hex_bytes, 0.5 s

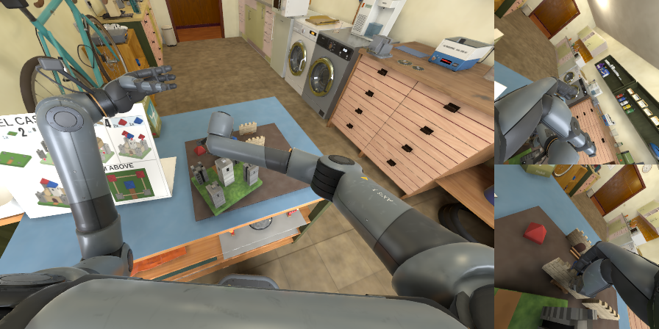R -91 520 524, 20 98 7, -31 0 95, 4, tips 17 36 123, 24 57 125, 6 56 124, -13 40 65. L -210 196 436, 98 -3 21, 21 -15 -97, 96, tips 17 13 122, 29 -106 123, 6 -107 125, -18 -107 121. Base. Head 3 52. Camera 590, 0 78 62, 100 0 0

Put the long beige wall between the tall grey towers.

7207463767B38126D3FFF8008008007F57F38038008008007FF8017CA800800800800800800000800800800800800800800800800800800800800800800800800
